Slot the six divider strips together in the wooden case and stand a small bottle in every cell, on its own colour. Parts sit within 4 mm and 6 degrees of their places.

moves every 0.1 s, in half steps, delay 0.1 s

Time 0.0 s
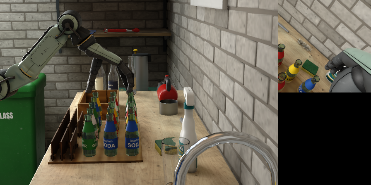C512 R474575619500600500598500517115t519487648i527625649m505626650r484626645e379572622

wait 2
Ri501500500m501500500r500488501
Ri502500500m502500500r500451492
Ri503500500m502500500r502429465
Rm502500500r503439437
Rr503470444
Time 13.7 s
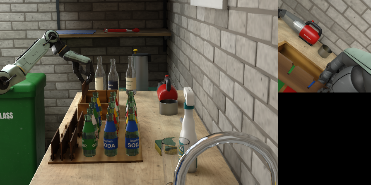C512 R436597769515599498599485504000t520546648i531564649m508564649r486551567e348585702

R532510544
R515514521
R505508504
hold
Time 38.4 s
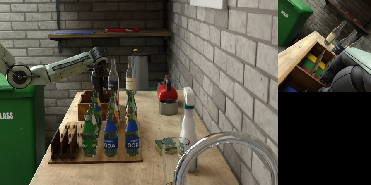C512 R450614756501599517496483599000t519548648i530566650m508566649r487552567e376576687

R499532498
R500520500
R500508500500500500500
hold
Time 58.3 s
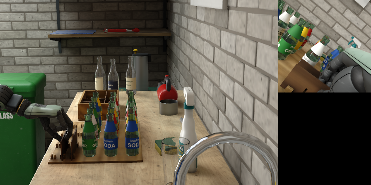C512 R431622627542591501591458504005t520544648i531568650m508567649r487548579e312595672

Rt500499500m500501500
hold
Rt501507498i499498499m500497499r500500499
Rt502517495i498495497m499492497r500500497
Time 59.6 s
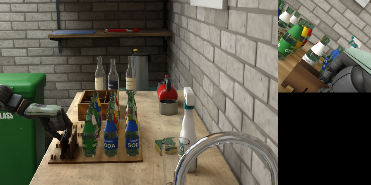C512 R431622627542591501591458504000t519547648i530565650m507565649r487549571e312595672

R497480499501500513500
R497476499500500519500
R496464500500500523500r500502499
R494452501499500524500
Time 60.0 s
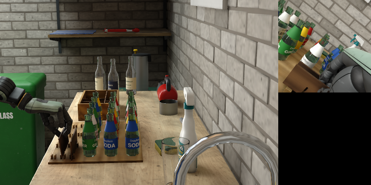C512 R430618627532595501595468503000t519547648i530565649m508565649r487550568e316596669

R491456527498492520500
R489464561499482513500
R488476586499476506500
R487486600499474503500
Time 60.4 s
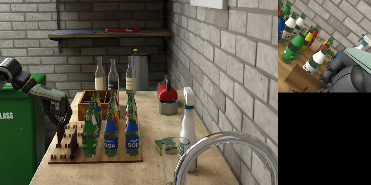C512 R427609633519598501598481510000t519547648i530565649m508564649r487552568e321596665

R488492605500472500500
R488494605502470499500
R488492602502470499500
R489490603502470499500
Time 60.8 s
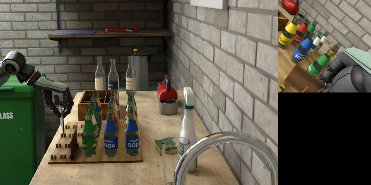C512 R424607656517598504594482530000t519547648i530565649m508564649r487552568e317596667

R488492605502470499500
R488494605502470499500
R488492605502470499500
R488490605500472500500
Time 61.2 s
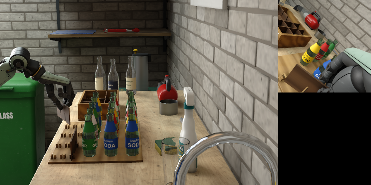C512 R422605679516598507585482550000t519547648i530565649m508564649r487552568e315596667

R490490605500472500500
R490492605502470499500
R496492606502470499500
R502492605502470499500
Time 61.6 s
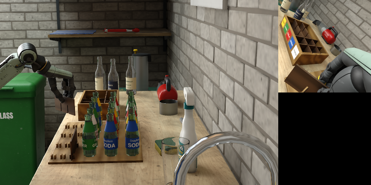C512 R420603699515599508574483565000t519547648i530565649m508564649r487552568e319596666

R511492604502470499500
R520492603502470499500
R530492601503470501500
R539490600503470501500
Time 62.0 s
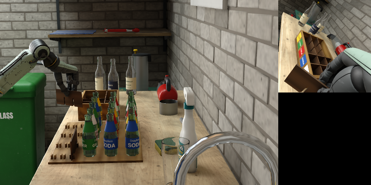C512 R421601725513599511555484582000t519547648i530565649m508564649r487552568e331595670

R544490597502470499500
R546492596502470499500
R548492595502470499500
R549492594502472499500t501520492m500492496
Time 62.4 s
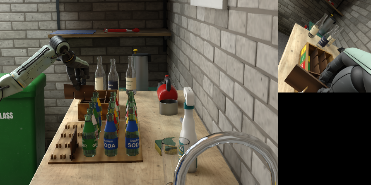C512 R430599747509599513535484592000t519547648i530565649m508564649r487552568e350590680

R549492594502472499500
R549490594501472497500
R546490592501472497500
R544492586502474499500
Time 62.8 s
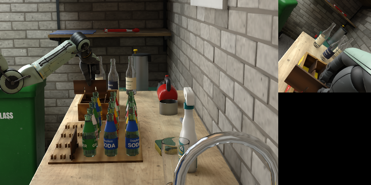C512 R441598768507599514514485598000t519547648i530565649m509564649r487552568e368580692

R536500569502478499500
R525512548503484498500
R514516526503490498500
hold
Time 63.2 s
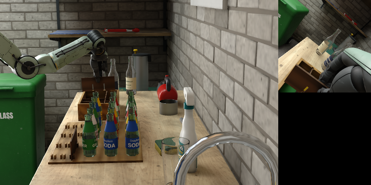C512 R448598783504599515497485599000t519547648i530565649m509564649r487552568e380568702

hold
hold
hold
hold
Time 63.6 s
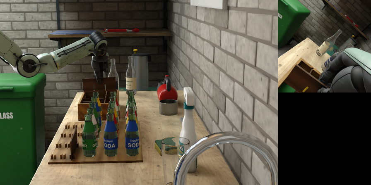C512 R449599784504599516496484599000t519547648i530565649m509564649r487552568e381567702

hold
R501500502
hold
R500500500
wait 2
R500506500499498498500
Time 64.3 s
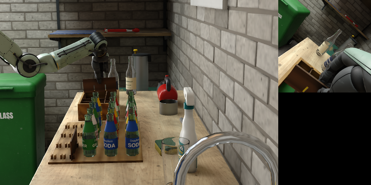C512 R449599784504599516496484599000t519547648i530565649m509564649r487552568e381567702

R498514501500498496500
R498516501500498496500
R497514499
R497510499
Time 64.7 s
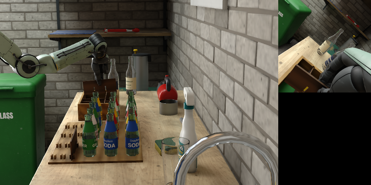C512 R449602784506599516494485599000t519547648i530565649m509564649r487552568e380568702

R496508500i499492497
R494504499
R494502499
R497504499499500503500
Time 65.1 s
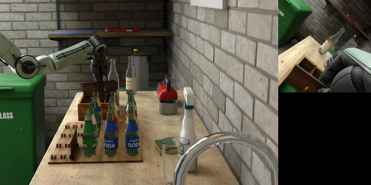C512 R448604784506599516494485599000t519547648i530565649m509564649r487552568e379568702

R503510501499500506500
R507514500500500507500
R507516500501500509500
R506518501
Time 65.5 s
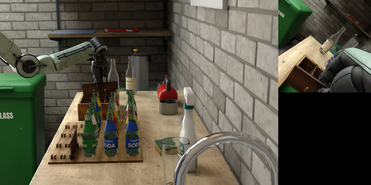C512 R449606784503599515495485599000t519547648i531565649m509564649r487552568e380567702

R504524500500500504500
R502538499
R500546500
R500548500
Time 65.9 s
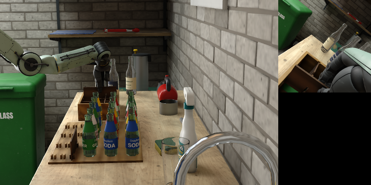C512 R449610784499599516495484599000t519547648i531565649m509565649r487552568e382565703

R500542500
R500530500
R499520498
R500508500
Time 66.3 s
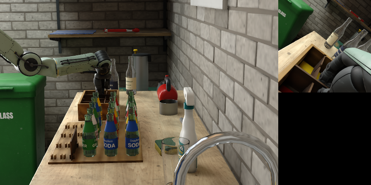C512 R449621784499599516495484599000t519547648i531565649m509565649r487552568e382565703

hold
hold
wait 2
R497500499
hold
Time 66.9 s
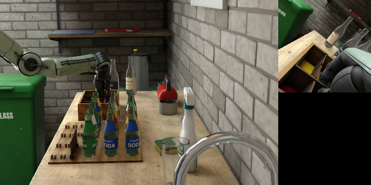C512 R450622784499599516495484599000t519547648i531565649m509565649r487552568e382565703

hold
hold
R500498500t501510497i499496499m499495498
R500496500t501500500i500499500m500499500
Rt500499500i500501500m500501500
